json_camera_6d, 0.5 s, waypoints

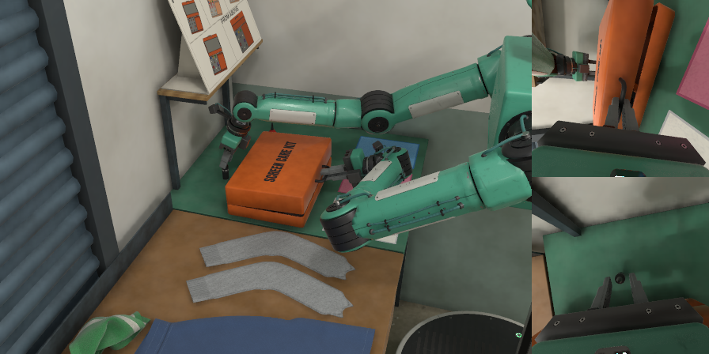R -121 -50 1764, -31 72 62, 32 -53 78, 33. L 173 -7 1658, -88 14 46, 35 83 42, 8. Base. Camera 999, -3 -83 -55
{"right": {"position": [-0.121, -0.050, 1.764], "rotation": [-0.896, -0.438, 0.068, 0.320, -0.534, 0.783], "gripper": 0.033}, "left": {"position": [0.173, -0.007, 1.658], "rotation": [0.329, -0.533, 0.779, 0.353, 0.835, 0.422], "gripper": 0.008}, "base": [0.000, 0.000, 0.000]}

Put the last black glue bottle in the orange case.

{"right": {"position": [-0.126, -0.033, 1.777], "rotation": [-0.897, -0.437, 0.057, 0.312, -0.538, 0.783], "gripper": 0.033}, "left": {"position": [0.172, -0.007, 1.658], "rotation": [0.331, -0.529, 0.782, 0.351, 0.838, 0.418], "gripper": 0.005}, "base": [0.000, 0.000, 0.000]}
